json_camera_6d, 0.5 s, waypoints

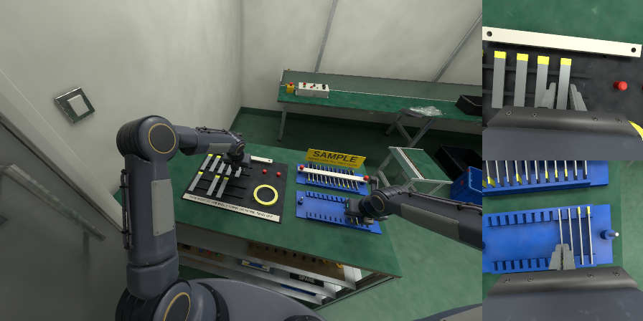R 409 203 660, 8 45 89, 97 16 -17, 3. L -9 36 833, 9 44 89, 97 18 -18, 27. Base. Camera 636, 0 -72 -70
{"right": {"position": [0.409, 0.203, 0.660], "rotation": [0.214, -0.880, 0.424, 0.973, 0.156, -0.168], "gripper": 0.003}, "left": {"position": [-0.009, 0.036, 0.833], "rotation": [0.238, -0.879, 0.413, 0.968, 0.177, -0.181], "gripper": 0.027}, "base": [0.000, 0.000, 0.000]}

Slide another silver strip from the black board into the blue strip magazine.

{"right": {"position": [0.408, 0.199, 0.657], "rotation": [0.216, -0.878, 0.427, 0.973, 0.158, -0.168], "gripper": 0.009}, "left": {"position": [-0.009, 0.029, 0.826], "rotation": [0.251, -0.877, 0.410, 0.964, 0.187, -0.190], "gripper": 0.000}, "base": [0.000, 0.000, 0.000]}
